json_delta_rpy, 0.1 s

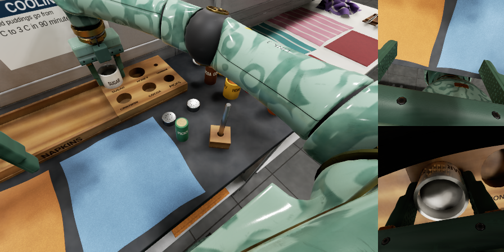R 678 -85 55, 4 0 -100, 1 -100 0, 58. L 389 138 181, 0 0 -100, 0 -100 0, 110. Base. Head -34 54. Camera 198 -41 387, 48 -33 -81, -57 -82 0

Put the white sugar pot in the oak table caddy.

{"right": {"position": {"x": 0.5, "y": -0.3, "z": -0.4}, "grip": 0.47}}
